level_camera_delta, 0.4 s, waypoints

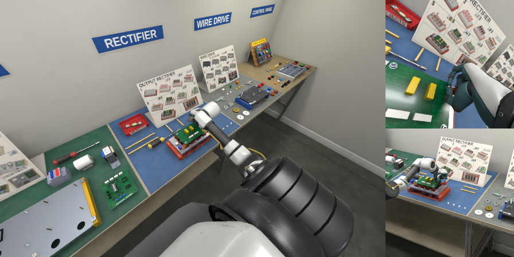R 12 618 600, -5 100 8, -48 -9 87, 0, tips 17 36 106, 23 56 108, 6 44 68, -10 40 61, -21 40 55. Base. Head -40 48. Camera 699, 0 74 67, 100 0 0

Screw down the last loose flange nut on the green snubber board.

R500502498500547499500t502511494i498488492m500500497r500501497l500501497 B500500500
